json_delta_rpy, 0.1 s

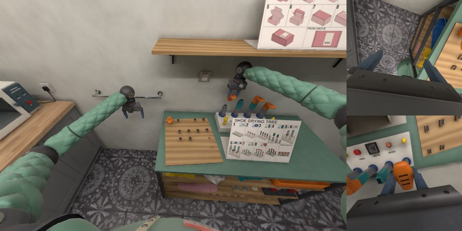R 911 -388 1110, 0 0 -100, -3 100 0, 44. L 759 329 1006, 0 0 -100, 6 -100 0, 110. Base. Camera 148 5 1634, 71 5 -70, 6 -100 0

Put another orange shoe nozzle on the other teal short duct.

{"right": {"position": {"x": 1.6, "y": -22.2, "z": 6.1}, "rotation": {"roll": -0.1, "pitch": 0.0, "yaw": -0.2}, "grip": 0.31}}
